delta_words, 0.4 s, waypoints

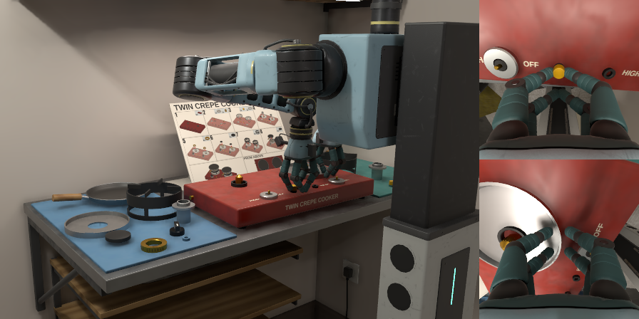R 260 385 1479, -2 100 0, 73 1 -68, 16, tips 18 -16 131, 19 16 131, -19 16 131, -19 -16 131. L 162 385 1311, 0 100 0, 76 0 65, 11, tips 19 13 130, 19 -14 131, -19 -5 128, -19 5 128. Base. Camera 464, 0 23 97, 100 -1 0

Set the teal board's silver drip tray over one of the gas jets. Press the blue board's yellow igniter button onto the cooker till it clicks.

R right 1 down 1 near 1 tipaway 0 close 1t501500500i500501500m500500500r500500500 L right 1 up 5 near 1 tipaway 0 close 11t500497500i500508498m500498501r500503501 B500500500
